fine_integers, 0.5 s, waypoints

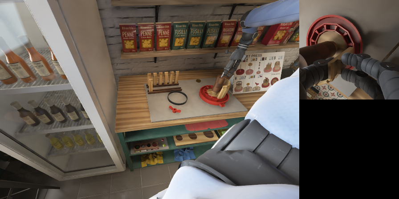R 431 -952 171, -2 24 -97, 5 -97 -24, 7, tips 0 -33 177, 15 -4 167, -15 -3 168. Base. Camera 121 -58 639, 60 -41 -68, -57 -82 0
43096,-95178,17081,-29011,-740,236,670,0,-3259,17704,1517,-370,16736,-1517,-308,16775,0,0,0

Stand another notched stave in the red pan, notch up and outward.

42647,-94698,16103,-28703,-547,-253,0,0,-2287,17466,1517,-884,16398,-1517,-1013,16334,-2,-2,5
